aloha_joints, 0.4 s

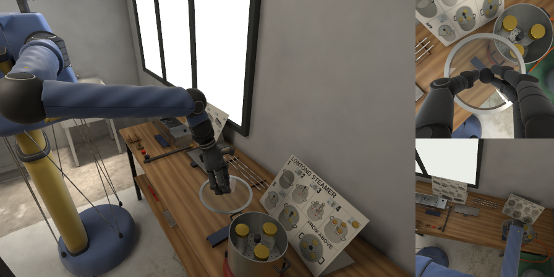R joints 89 106 -99 97 -63 -15 -140, 443 -971 297, 22 -27 -94, -78 -62 -1, 22, tips 0 -21 176, 15 21 178, -15 24 178. Torso joints 899. Base. Camera -15 -1479 916, 51 69 -51, 80 -60 -1
[1.548, 1.849, -1.735, 1.688, -1.107, -0.254, -2.441, 0.14, 0.000, -0.021, 0.176, 0.015, 0.021, 0.178, -0.015, 0.024, 0.178, 0.899, 0.000, 0.000, 0.000]

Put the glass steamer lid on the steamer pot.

[1.533, 1.789, -1.729, 1.393, -1.054, -0.143, -2.638, 0.05, 0.000, -0.004, 0.169, 0.015, 0.008, 0.173, -0.015, 0.010, 0.173, 0.900, 0.000, 0.000, 0.000]
